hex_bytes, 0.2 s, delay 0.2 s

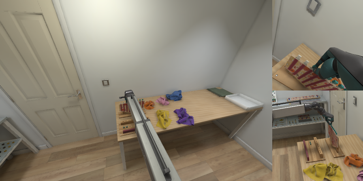R -112 671 861, -2 100 7, -21 -7 97, 0, tips 15 44 122, 16 59 122, 7 34 73, -8 29 65, -17 31 57. Base. Camera 1694, 0 51 86, 100 0 0

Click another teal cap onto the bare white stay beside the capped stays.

7FF7FA804800800800FFF7FE7F080A800800800800800800800800800800800800800800800
